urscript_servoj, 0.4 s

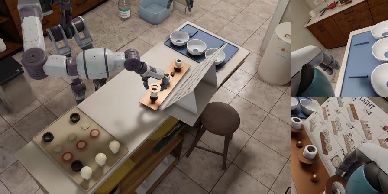R joints 103 26 -86 88 78 -53 7, 783 92 121, -1 0 -100, 56 83 0, 60, tips 21 18 153, 34 98 155, 9 99 155. L joints 116 119 -93 137 56 -76 67, 382 612 194, 0 0 -100, -70 -71 0, 119, tips 22 14 152, 34 -130 153, 9 -130 155. Torso joints 489. Camera 1557 -551 1267, -50 38 -78, 60 80 0
servoj([1.7927, 0.4521, -1.4972, 1.5333, 1.3633, -0.9278, 0.1246]) # right
rq_move(126) # right
set_thumb([0.021, 0.018, 0.153]) # right
set_index([0.034, 0.098, 0.155]) # right
set_middle([0.009, 0.099, 0.155]) # right
servoj([2.0324, 2.0852, -1.6221, 2.3939, 0.9741, -1.3253, 1.1631]) # left
rq_move(0) # left
set_thumb([0.022, 0.014, 0.152]) # left
set_index([0.034, -0.130, 0.153]) # left
set_middle([0.009, -0.130, 0.155]) # left
set_torso([0.489])

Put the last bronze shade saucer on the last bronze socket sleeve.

servoj([1.7846, 0.4570, -1.4987, 1.5379, 1.3564, -0.9223, 0.1250]) # right
rq_move(158) # right
set_thumb([0.022, 0.034, 0.151]) # right
set_index([0.032, 0.091, 0.153]) # right
set_middle([0.009, 0.090, 0.154]) # right
set_index([0.033, -0.130, 0.153]) # left
